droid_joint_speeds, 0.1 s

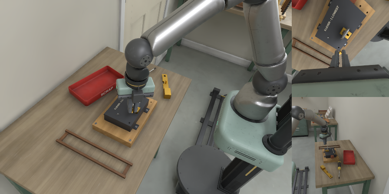R joints -18 30 29 97 -17 57 -76, 446 339 137, 0 0 -100, -77 -63 -1, 8. Torso joints 478. Camera 268 756 665, 22 -66 -72, -90 -43 12

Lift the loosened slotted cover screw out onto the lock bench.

[0.30, -0.42, -0.10, 0.45, 0.23, -0.13, 0.24, 1.00, 0.000]
